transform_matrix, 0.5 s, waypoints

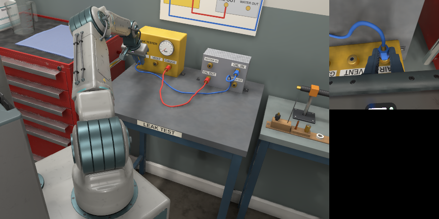R 633 527 63, 48 21 -85, -38 93 2, 19. Base. Camera -206 -432 654, 61 56 -56, 71 -71 5
matrix: -0.792 -0.378 0.480 0.633 -0.313 0.926 0.212 0.527 -0.524 0.017 -0.851 0.063; gripper: 0.019
base: 0.000 0.000 0.000

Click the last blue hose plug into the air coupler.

matrix: -0.791 -0.379 0.480 0.629 -0.313 0.925 0.214 0.527 -0.526 0.019 -0.850 0.062; gripper: 0.000
base: 0.000 0.000 -0.001
